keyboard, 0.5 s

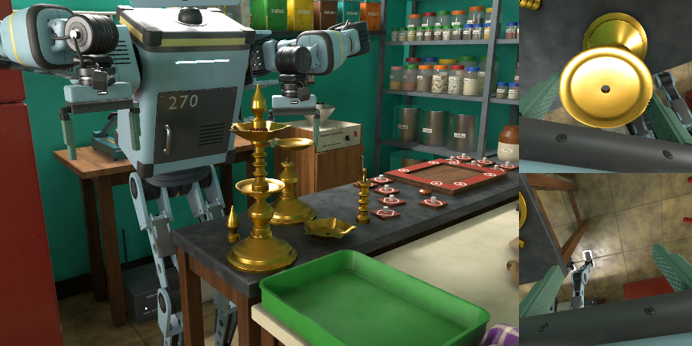R -298 185 871, 0 100 0, -82 0 -57, 110. L 86 249 1209, 1 100 0, -100 1 0, 101. Base. Camera 449, -1 26 96, 100 2 0

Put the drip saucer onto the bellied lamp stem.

L> a16 f3 s10 e1 x10
